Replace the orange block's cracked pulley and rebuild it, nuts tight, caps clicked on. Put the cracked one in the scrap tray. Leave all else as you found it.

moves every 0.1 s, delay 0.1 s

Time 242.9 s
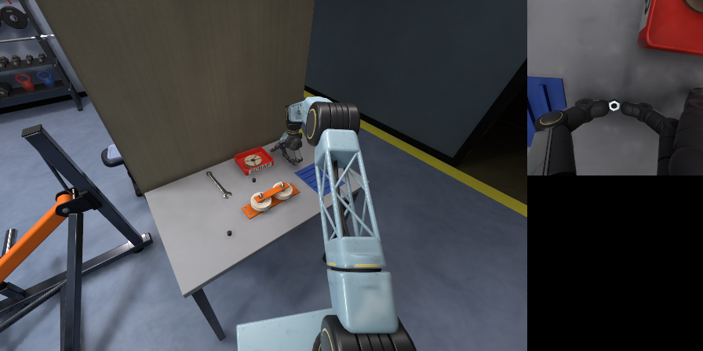C543 R535696487500600500442500582014t500480658i530621660m500518661r470625657e546580382

Rt500503500m500494500
Rt500500499m500498500
Ri500503497m500497497r500499501
Rt500502497i500500499m500495496r500496503
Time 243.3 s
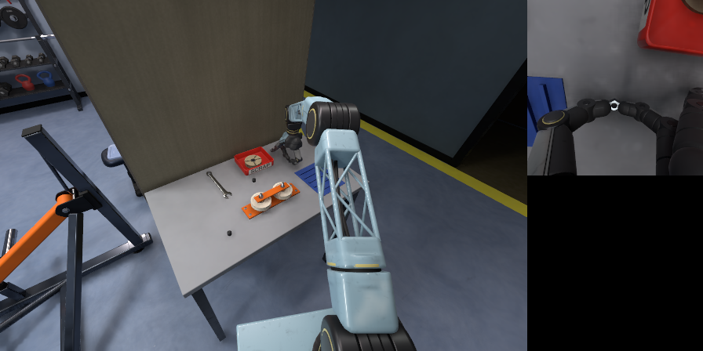C543 R535695487500600500442500582010t500481659i530621660m500514661r470625657e546579382

Rt500502498i500498501m500496497r500494505
Rt500504498i500498502m500495498r500493506
Rt500505498i500498501m500494498r500492506
Ri500498501r500492506
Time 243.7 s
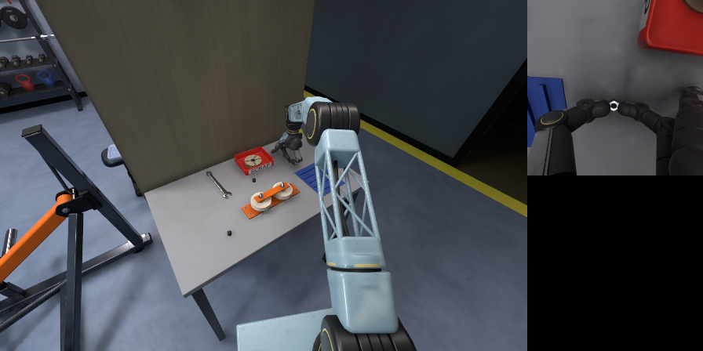C543 R535696487500600500442500582010t500481658i530616665m500514660r470619662e546580382

Rt500506497i500497502m500492496r500492506
R500496500i500497502m500491495r500492505
R500488500t500506497i500497502r500492505
R499476496r500492505
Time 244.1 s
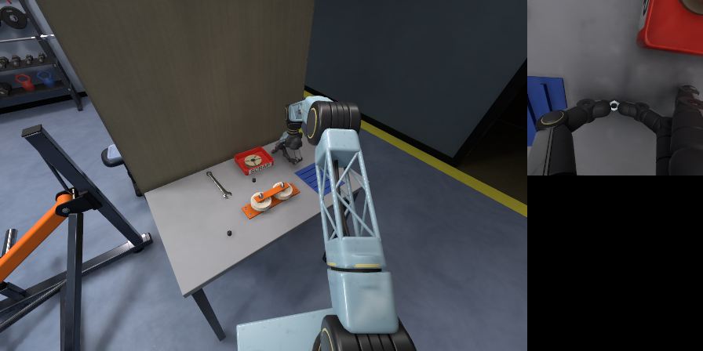C543 R535694487500600500442500582009t500481658i530609669m500514660r470609669e546579382

R497464489i500501499r500492505
R494462475
R490471459
R487481446500501500500
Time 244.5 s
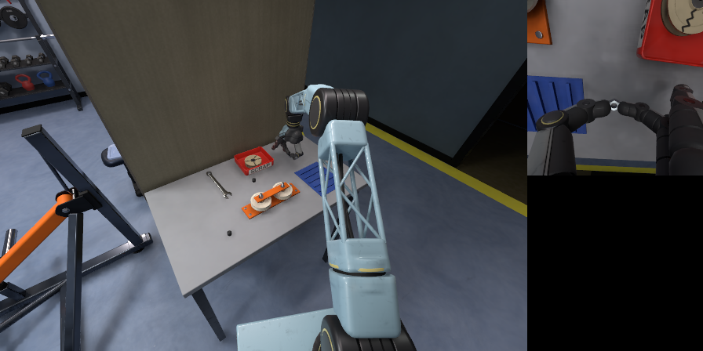C543 R534681480500600500442500582009t500481658i530604673m500514660r470601674e546568377

R486485441
R486486440
R486487440
R486488440
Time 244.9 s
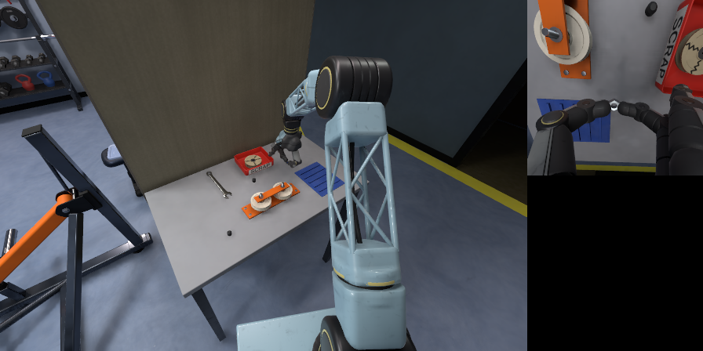C543 R528675457500600501443499582009t500481658i530603673m500514660r470600675e544547361

R486487439
R487488445
R489491457
R493494472
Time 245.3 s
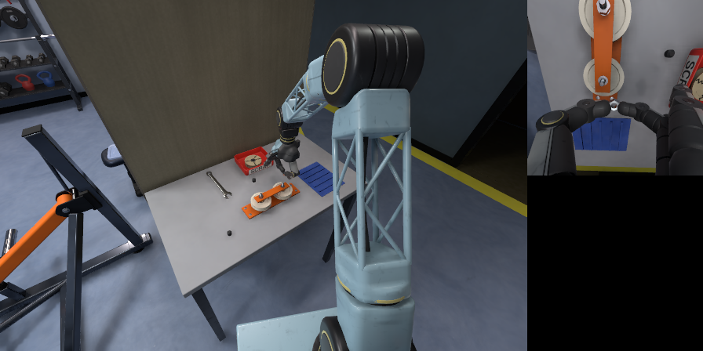C543 R523670433500600501443499582009t500481658i530603673m500514660r470600675e542532345

R496497484
R498498492
hold
hold
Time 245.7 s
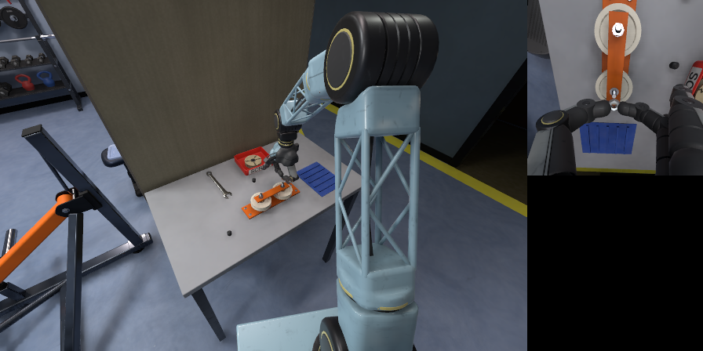C543 R521669427500600501443500582009t500481658i530603673m500514660r470600675e542527339

hold
hold
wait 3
R500507500
R500514500
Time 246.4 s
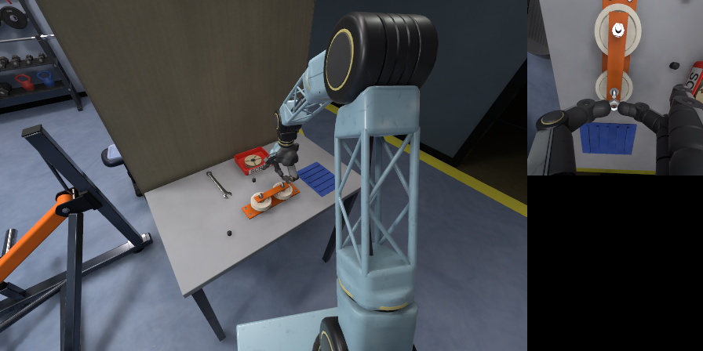C543 R521669427500600500443500582009t500481658i530603673m500514660r470600675e542528339

R500515500
R500511500
R500508499
R500507500
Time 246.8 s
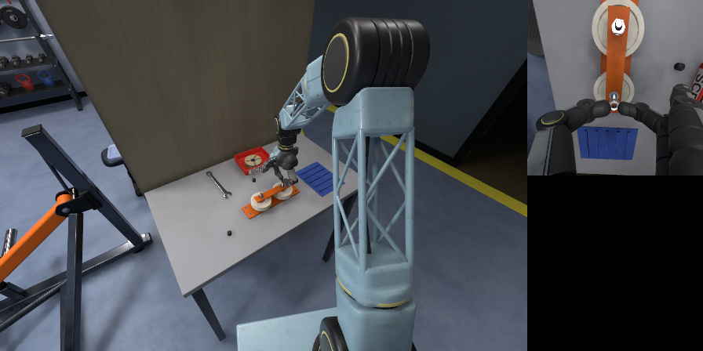C543 R521674427500600500443500582009t500481658i530603673m500514660r470600675e541530342

R500504500
hold
hold
R501504500
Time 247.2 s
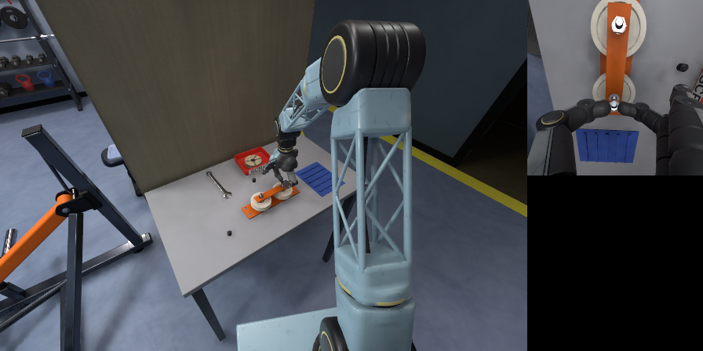C543 R521676427500600500443500582009t500481658i530603673m500514660r470600675e541530343

R500508500
R500507500
R500503500
hold
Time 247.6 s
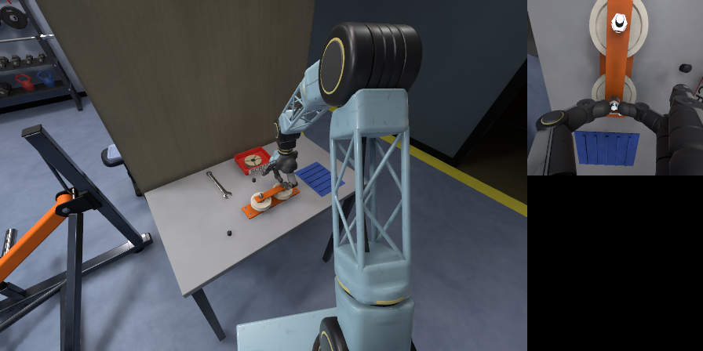C543 R521679427500600500443500582009t500481658i530603673m500514660r470600675e541531344

hold
Rt500503498i500502499m500495498
Rt500501500i500501500m500499500
Rt500499500m500501500
hold
Rt500498500i500499501m500502500
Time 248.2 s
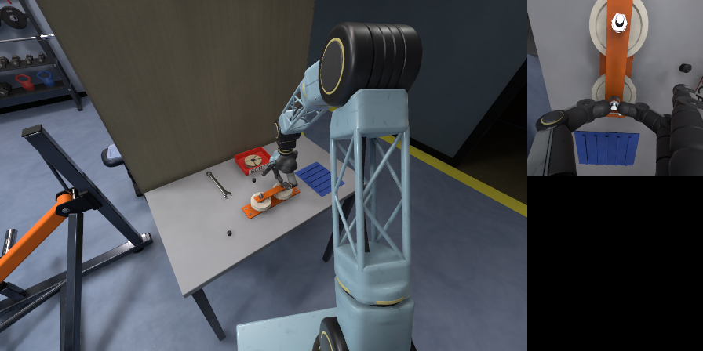C543 R521679427500600500443500582010t500481658i530603673m500514660r470600675e541531344

Rt500498500i500500501m500503500r500502499
Rt500495500i500502499m500506500r500503498
Rt500497500i500510493r500512493
Ri500517488r500514491
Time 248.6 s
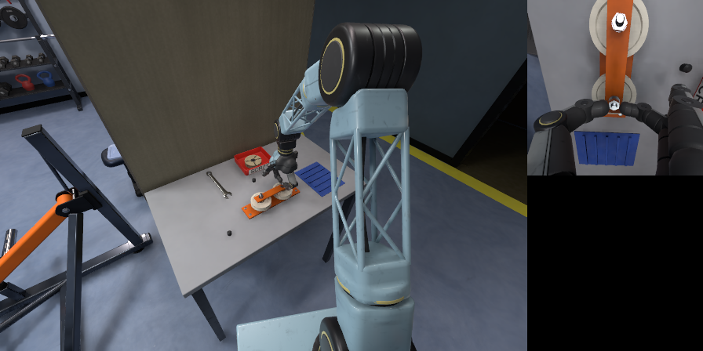C543 R521679427500600500443500582017t500478658i530602674m500518660r470602674e541531344

Ri500512491r500514491
Ri500515488
Rr500506495
Rr500505496
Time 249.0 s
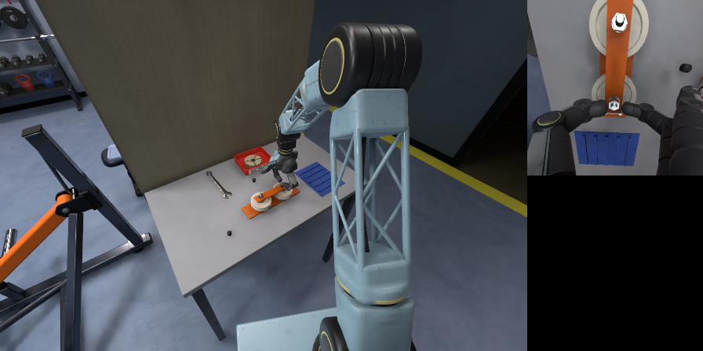C543 R521679427500600500443500582021t500477658i530615666m500521660r470615666e541531344

Rt500501500i500509492r500505496
Ri500505496r500505496
R500502500i500505496r500505496
R501505499r500505496
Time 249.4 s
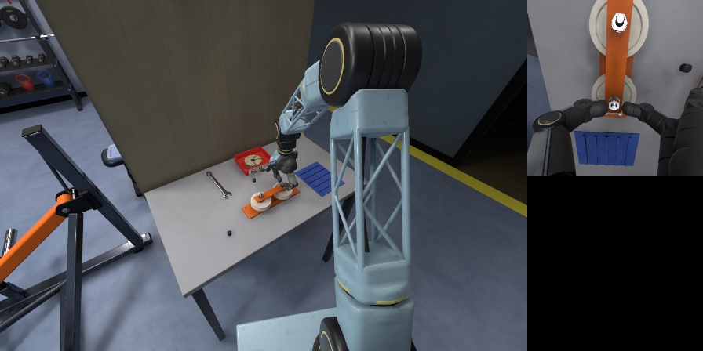C543 R521679427500600500443500582020t500477658i530621660m500521660r470618663e541531344

R496506495r500505495
R488504490
R488501487i500502498r500504496
R499500488r500503497
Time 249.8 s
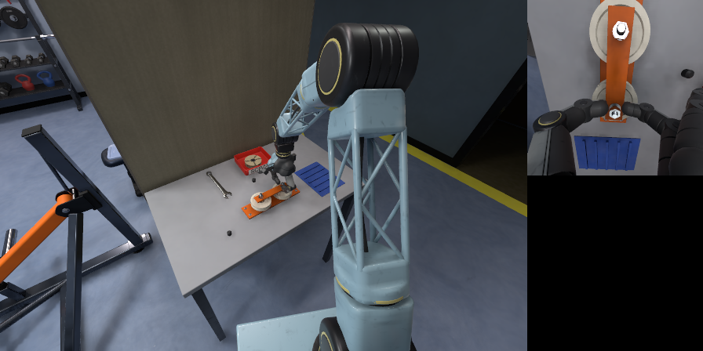C543 R518681424500600500443500582020t500477658i530623659m500521660r470620661e540531344

R509499495r500503497
R511500505
R511500511r500503497
R515500511r500506495
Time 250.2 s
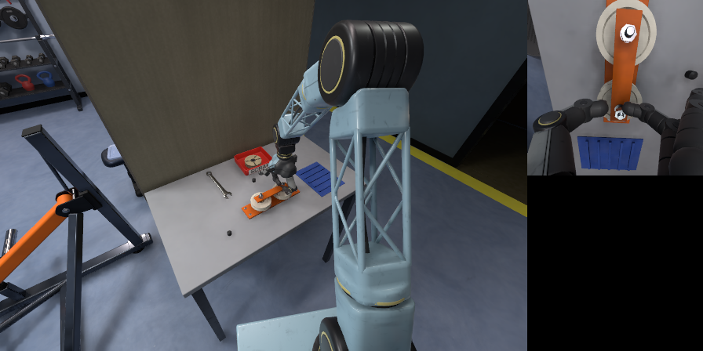C543 R521681423500600500443500582021t500477658i530623659m500522660r470618662e540530343

R518500505
R518500497m500496499
R508500501m500495498r500503497
R495500516m500494498
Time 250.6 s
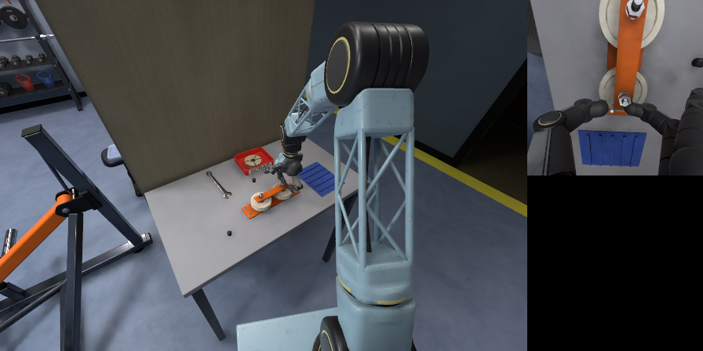C543 R527681425500600500443500582024t500477658i530623659m500525662r470624658e543531344

R485500520m500494498
R483501505m500499500r500503497
R484499491m500501500
R482499490
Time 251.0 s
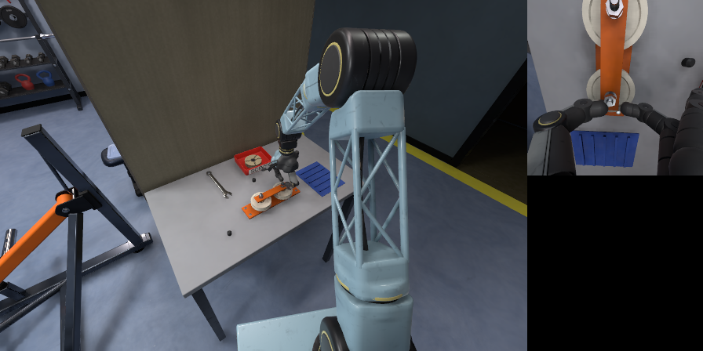C543 R523681429500600500443501582018t500477658i530623659m500519660r470621660e541533346

R480500498
R481500506
R492500500t500504498r500504496
R510500483t500505497
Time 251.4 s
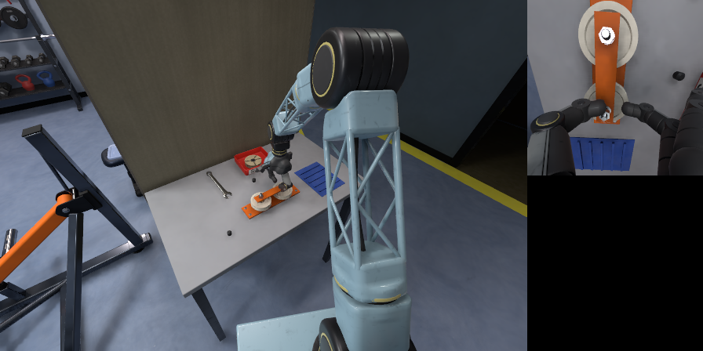C543 R515681428500600500443500582023t500474659i530623659m500520660r470622660e538533346

R521499478t500504498
R518499493r500503497
R512501509t500500501
R514501512t500499501r500503497
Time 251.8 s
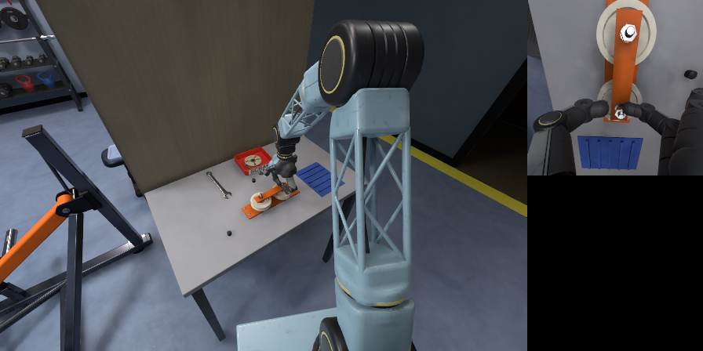C543 R521681423500600501443499582020t500478657i530623659m500522660r470622660e540530343

R518499504
R519499497500501500500m500497499
R509501501m500495499
R495500516m500494498r500503497
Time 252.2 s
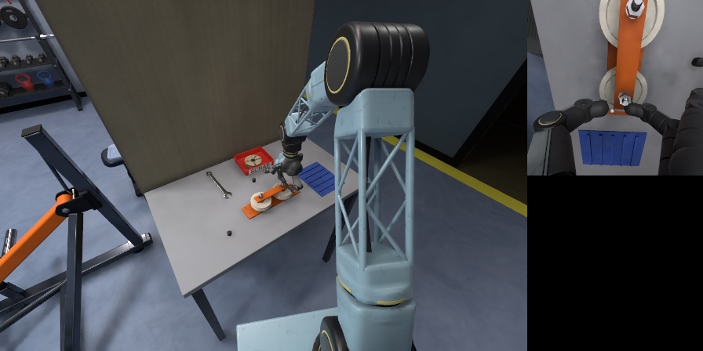C543 R527681425500600500444500583023t500478658i530623659m500524661r470621660e543531344

R484500520m500495499
R482501506m500499500
R483500491m500501500r500503497
R482499489
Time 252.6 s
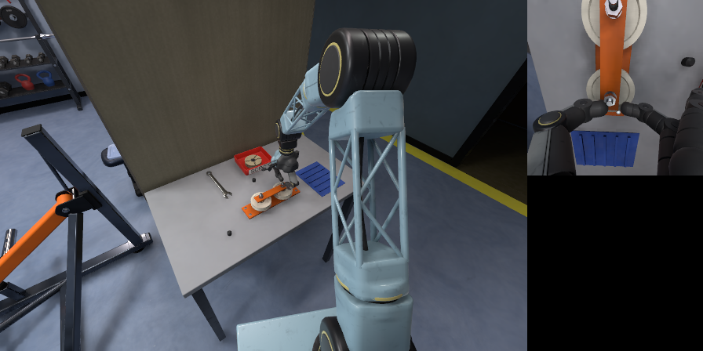C543 R522681429500600500444501583019t500477658i530623659m500519660r470620661e541533347

R480500497r500503497
R482500506r500503497e496504504
R493500501t500504498r500506495
R511500483
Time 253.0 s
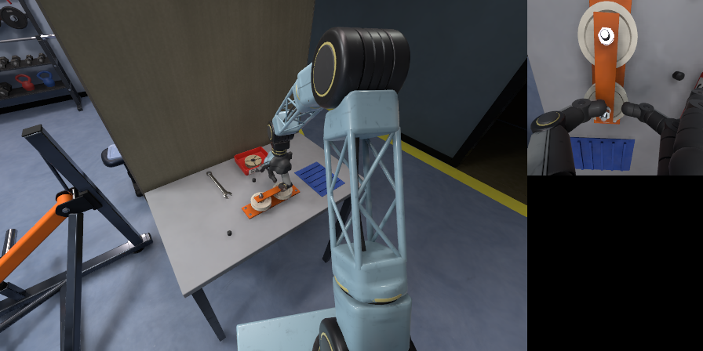C543 R515680428500600500444500583022t500475659i530623659m500520660r470618663e539533346

R520500478
R518499492t500501500
R513501509t500500501
R515501512t500499501
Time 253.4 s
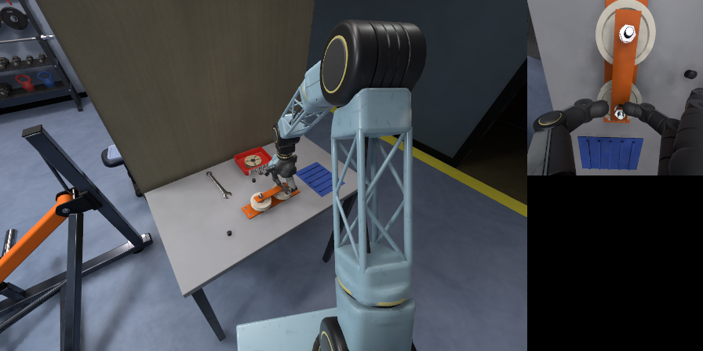C543 R521680423500600501443500582021t500478657i530623659m500522660r470624658e541530343

R518500505
R518499497m500497499
R510500501m500495499
R495500516
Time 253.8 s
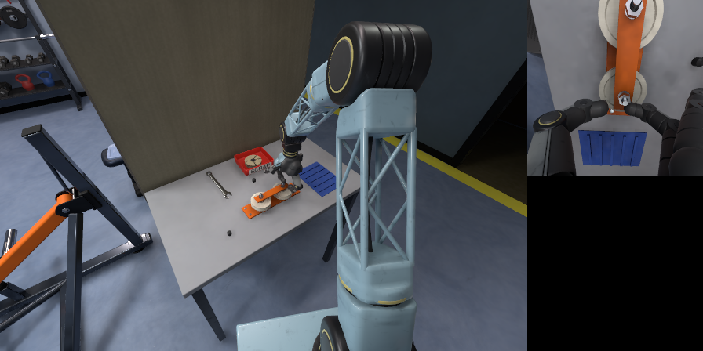C543 R526681425500600500444500583023t500478658i530623659m500524661r470624657e544531344

R484501519m500495499
R482501505m500499500
R484499491m500501500
R482498490
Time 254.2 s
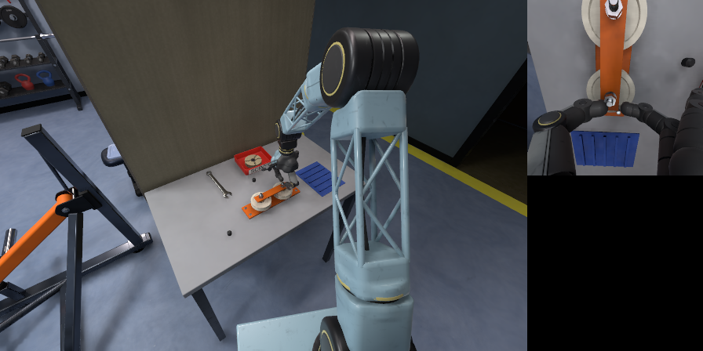C543 R522681429500600500444500583019t500476658i530623659m500519660r470624657e542533347

R481501498
R482501506t500503499m500501500
R493500500
R510500483t500504498
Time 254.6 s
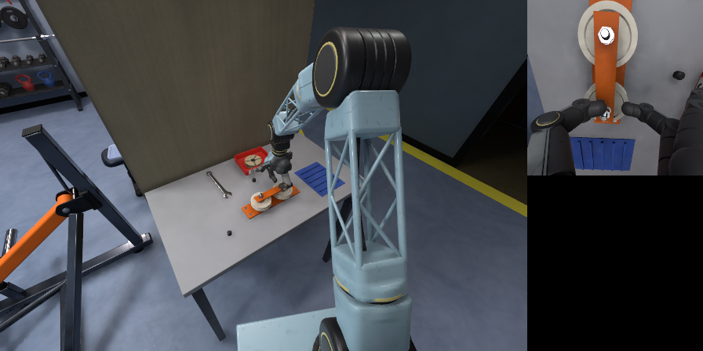C543 R515680428500600500444500583022t500475659i530623659m500520660r470624657e539533346

R521500478t500504499
R518499493t500501500
R512500509
R515501511t500499500
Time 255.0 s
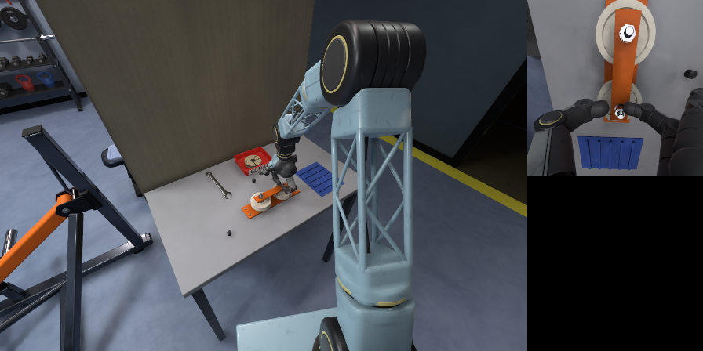C543 R521680424500600501443500582021t500478658i530623659m500522661r470624657e541530343

R518500504
R518500497t500499500m500496499
R513501494m500495498
Rm500494498
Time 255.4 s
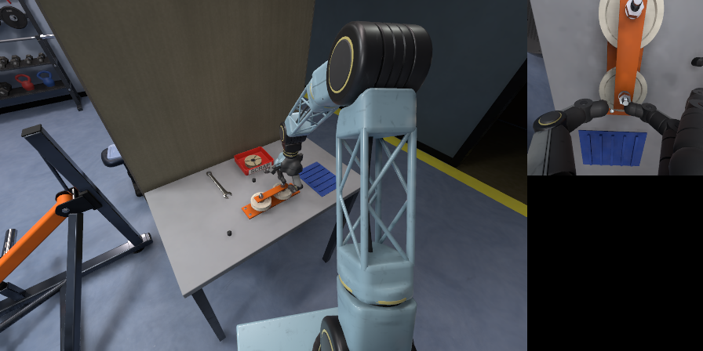C543 R527681425500600500444500583023t500478658i530623659m500524661r470624657e544531344

Rm500494498
hold
hold
R498500501
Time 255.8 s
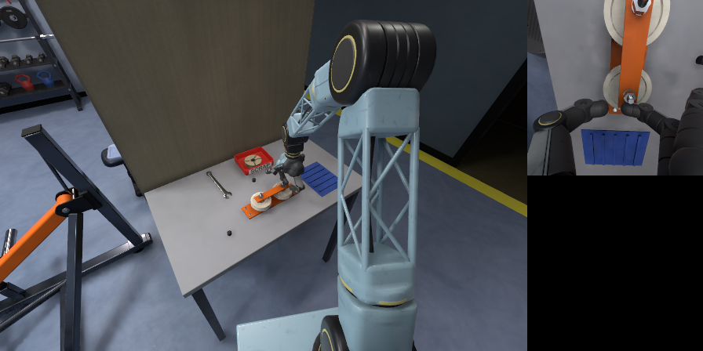C543 R528681424500600500444500583018t500478658i530623659m500519659r470624657e545531343

R492500513
R484500523m500501500
R481500515
R483500498m500503501
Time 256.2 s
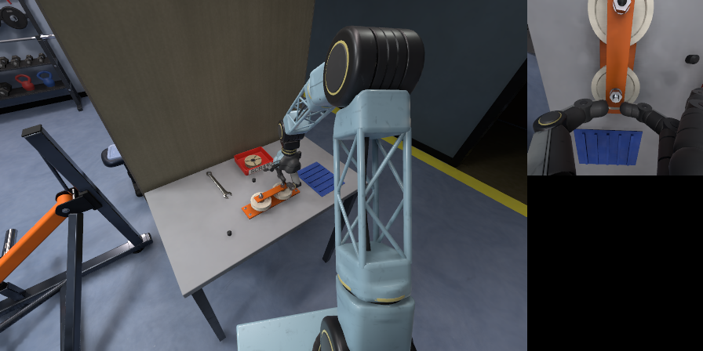C543 R524681430500600500444500583017t500478658i530623659m500518659r470624657e544533346

R484499490
R481500493
R481500501
R486500505t500503499
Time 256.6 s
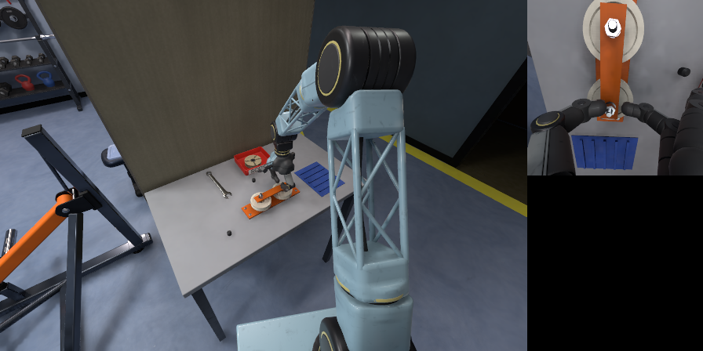C543 R518681427500600500444500583022t500475659i530623659m500520660r470624657e540533346

R501500492t500504498
R516500478t500505498
R521499484t500503499
R515499502t500500501
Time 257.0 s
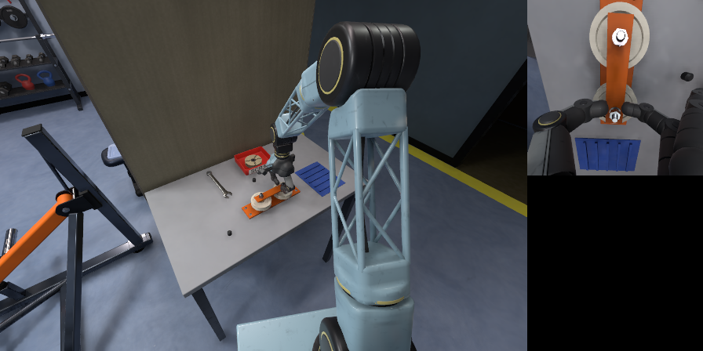C543 R519681422500600500444500583019t500478657i530623659m500520660r470624657e540531344

R513501512t500499501
R517501509
R519499501t500499500
R515500497m500496499
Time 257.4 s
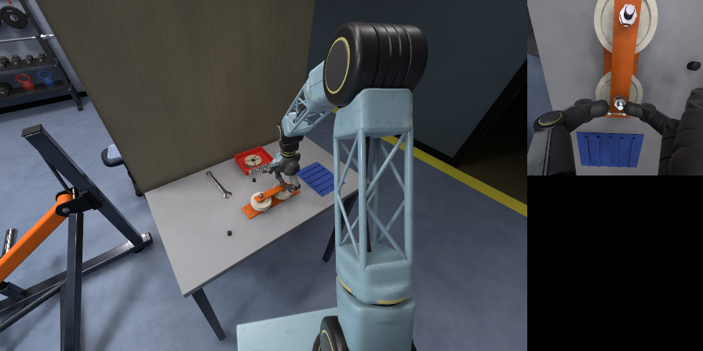C543 R525680426500600500443500582023t500478658i530623659m500524661r470624657e543531344

R502501508m500494498
R488500520
R481501514m500498499
R483500497m500501500
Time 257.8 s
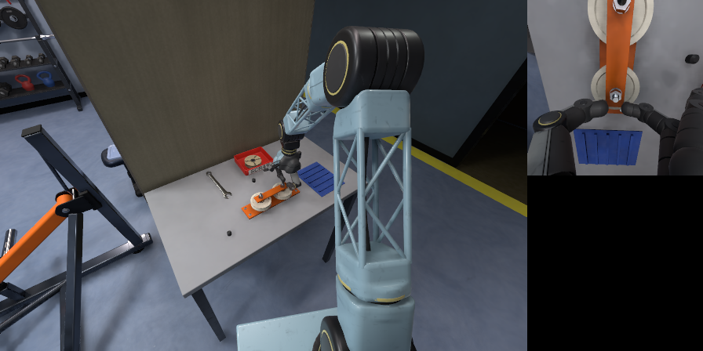C543 R524681430500600500444500583018t500477658i530623659m500519660r470624657e544533346

R484498489
R480499493
R481501502t500502499
R486501506
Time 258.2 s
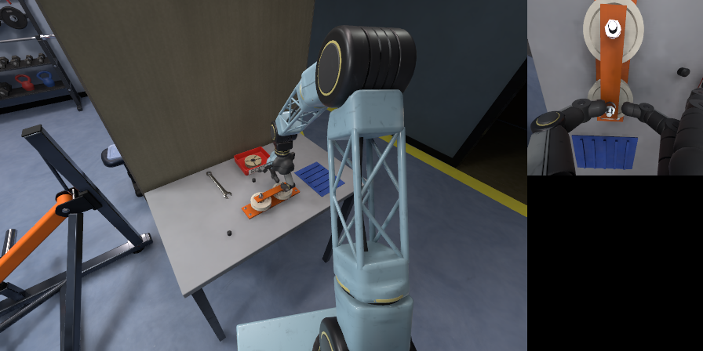C543 R518680427500600500444500583023t500474659i530623659m500520660r470624657e540532346

R495500497t500505498
R508500485t500505498
R518499489t500503499
R520500503t500501500
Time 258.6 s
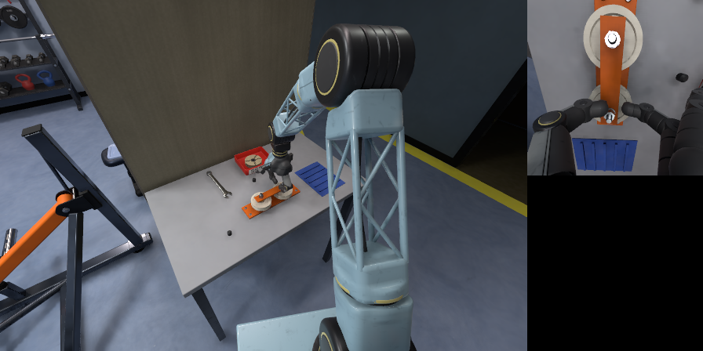C543 R517680424500600500444500583019t500478657i530623659m500520660r470624657e539532345

R513501509t500499501
hold
hold
hold
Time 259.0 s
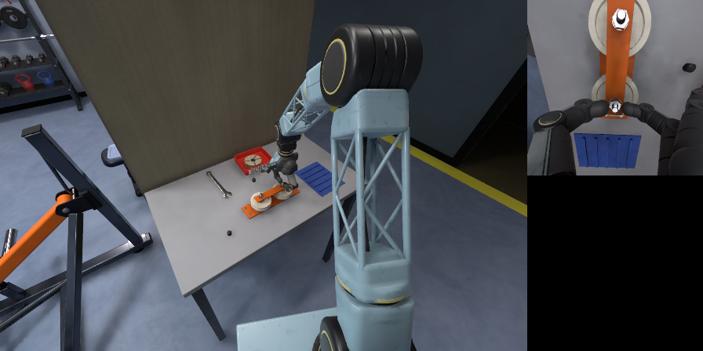C543 R522680426500600500444500583019t500478658i530623659m500520660r470624657e542532345

hold
hold
hold
R491500494
R485500488
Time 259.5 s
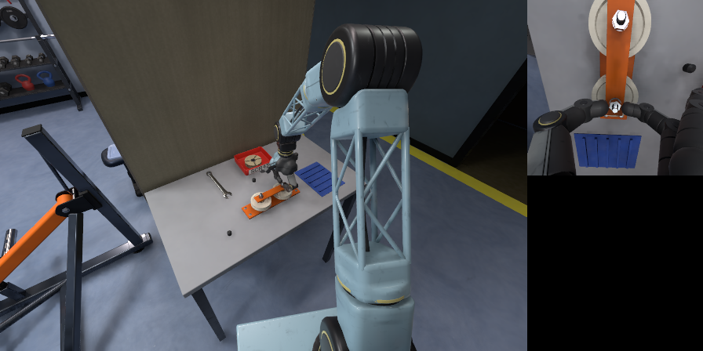C543 R522681426500600500444500583019t500478658i530623659m500520660r470624657e542532345

R491500486
R505499491
R512500501
R511500509
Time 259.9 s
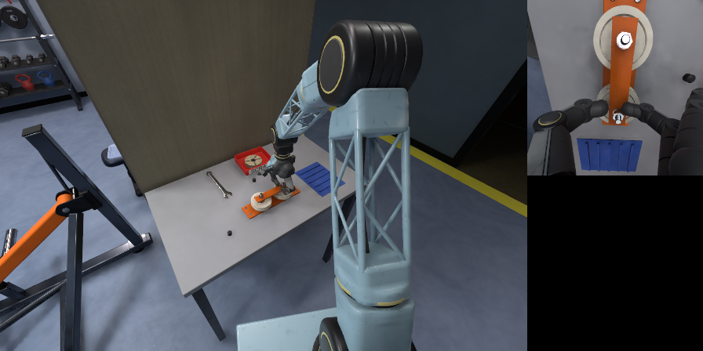C543 R519681422500600500444500583019t500478658i530623659m500520660r470624657e540530342

R514500513
R519500510
R519500501m500498500
R515501496m500497500
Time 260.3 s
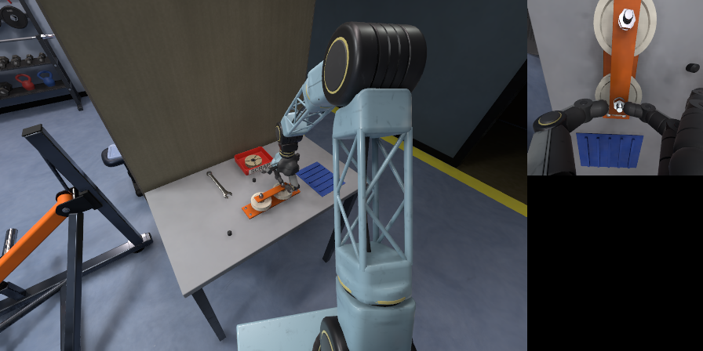C543 R524680425500600500443500582022t500478658i530623659m500523660r470624657e543531344

R506501504m500494499
R496500514m500493498
R485500510
R482500496m500500499
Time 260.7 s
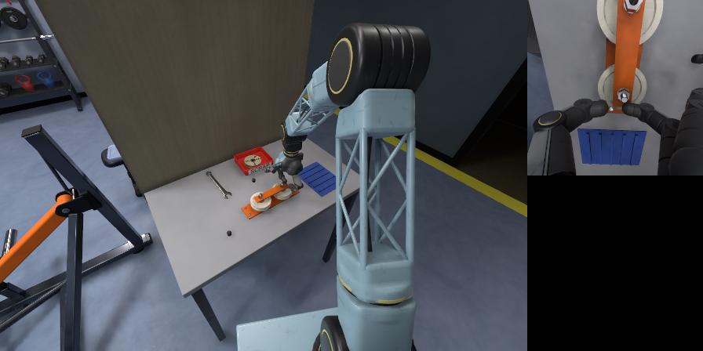C543 R526681428500600500444500583020t500477658i530623659m500520660r470624657e544532345

R487499492m500501500
Rm500502500
hold
hold
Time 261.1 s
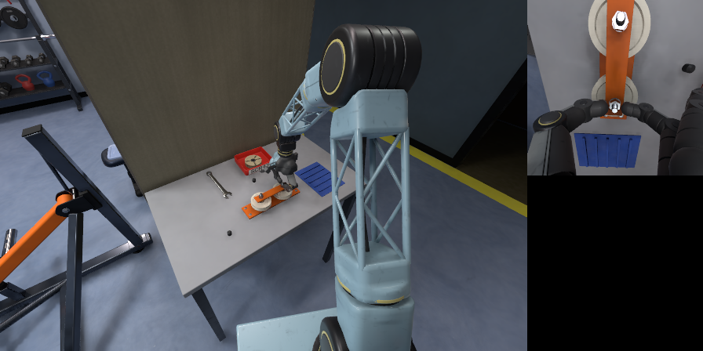C543 R521680426500600500444500583019t500477658i530623659m500520660r470624657e542532345

R500500499
hold
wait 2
R500499501500501500500
R499499501t500502499i500502498m500499500
